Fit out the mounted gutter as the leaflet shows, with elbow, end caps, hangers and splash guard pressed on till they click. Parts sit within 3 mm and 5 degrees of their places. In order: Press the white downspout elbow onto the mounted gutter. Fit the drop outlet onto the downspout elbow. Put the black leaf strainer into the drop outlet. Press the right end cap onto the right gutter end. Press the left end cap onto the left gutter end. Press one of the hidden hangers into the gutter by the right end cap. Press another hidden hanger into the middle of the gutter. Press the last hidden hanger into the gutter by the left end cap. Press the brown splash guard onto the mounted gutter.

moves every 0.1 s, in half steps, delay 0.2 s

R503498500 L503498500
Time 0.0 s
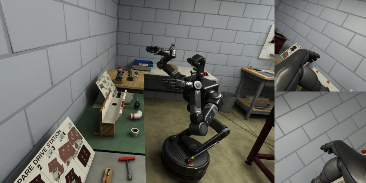C523 R538552610422516439438465571096t515488623i521606624m504606625r487607622l472604602e582597685 L560588506410515541544533583096t515512623i521394624m504394625r487393622l472396602e622655464

hold
Li501500500r500511501l500502501
Li502500500m501500500r500542494l502524507
Lm502500500r502564467l506554496
Lr503552448l507562468
Li501500500r502525456l504539454
Ll502512462
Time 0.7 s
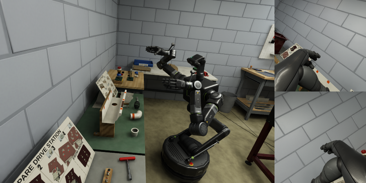C523 R538552610422516439438465571096t515488623i521606624m504606625r487607622l472604602e582597685 L560588506410515541544533583096t515512623i523395624m505394625r488436614l474422609e622654464

hold
Li500502501r500499495l501500494
L501502498496502499500t500494501i500509501m500506500
L498506499491508498500t500489501i500514501m500512500l500500499
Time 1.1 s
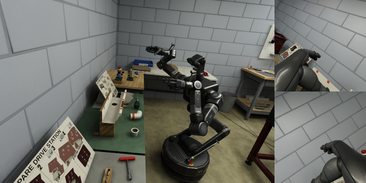C523 R538552610422516439438465571096t515488623i521606624m504606625r487607622l472604602e582597685 L560588506410515541544533583096t515512623i524395624m506394625r490461571l479461562e622654464

L491516498483516493500t500488501i500512500m500512500
L484526500472524489500t500494500i500503499m500510500
L479534503464530487500t500494500i500502500
L475540507459534486500t500494500i500503500m500502500r500500499
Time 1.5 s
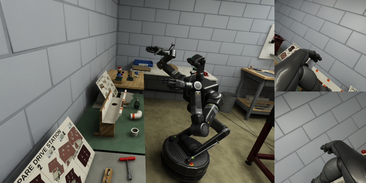C523 R538552610422516439438465571096t515488623i521606624m504606625r487607622l472604602e582597685 L559590507413521545550537578081t515502624i524408626m506404625r490460567l479461560e625655462

L474544512458534487500t500485501i500508501m500505500r500500497l500500498
L471548517458534490500t500499500i501500500m501501500r500500499l501500500
L469554523457534491500i500498500
L465556528456534493500r500500501l500500501
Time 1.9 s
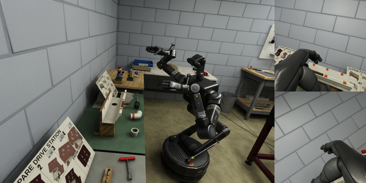C523 R538552610422516439438465571096t515488623i521606624m504606625r487607622l472604602e582597685 L554599508428543555569549553068t515494625i523412626m506410625r490460566l479461559e633654456

L462562534454532494500m500499500
L459568541453530496500
L458572548449528498500
L457574552449524500500
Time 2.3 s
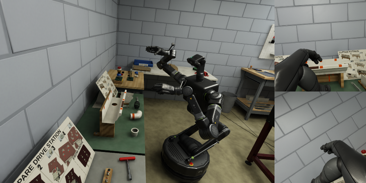C523 R538552610422516439438465571096t515488623i521606624m504606625r487607622l472604602e582597685 L547612514444564553581556517071t515496624i524410626m507410625r490460566l479461559e634651454

L457578555449522500500
L457582555449520500500
L457584555446518501500
L460582555445514502500
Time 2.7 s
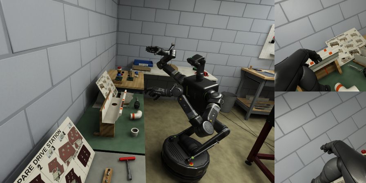C523 R538552610422516439438465571096t515488623i521606624m504606625r487607622l472604602e582597685 L538629524454581536582554482071t515496624i524410626m507410625r490460566l478461560e626650458

L462580552445510502500
L463576548446508503500
L467576543445506502500e452484548
L468574539445504499500
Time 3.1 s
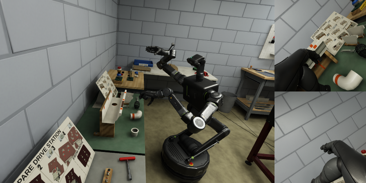C523 R538552610422516439438465571096t515488623i521606624m504606625r487607622l472604602e582597685 L529647534456590506578541454071t515496624i524410626m507410625r490460566l478461560e616648467

L470572535446502498500
L474572533445502496500
L479556524452500497500
L487538515467500498500
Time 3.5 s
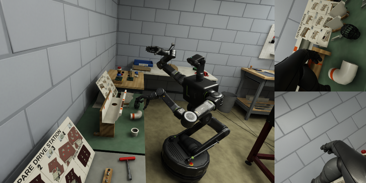C523 R538552610422516439438465571096t515488623i521606624m504606625r487607622l472604602e582597685 L521663541457586473577519439071t515496624i524410626m507410625r490460566l478461560e605645478

L493520508482500500500
L500508503
hold
L503498500
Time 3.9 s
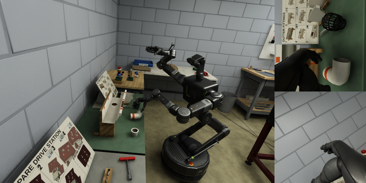C523 R538552610422516439438465571096t515488623i521606624m504606625r487607622l472604602e582597685 L518672544459577451577500436071t515496624i524410626m507410625r490460566l478461560e600644488

hold
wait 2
L504496498
hold
hold
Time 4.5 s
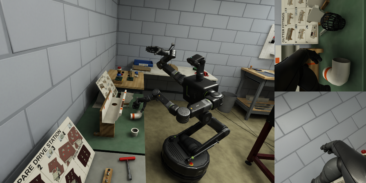C523 R538552610422516439438465571096t515488623i521606624m504606625r487607622l472604602e582597685 L518673545458576451577500436071t515496624i524410626m507410625r490460566l478461560e600644488

hold
L502510494
L505526488498500499500
L507542483
L509550481
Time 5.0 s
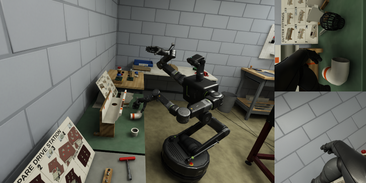C523 R538552610422516439438465571096t515488623i521606624m504606625r487607622l472604602e582597685 L518674544459577451577500436071t515496624i524410626m507410625r490460566l478461560e600644488

L509548484
L508538488
R504496498 L505524491
L505514494
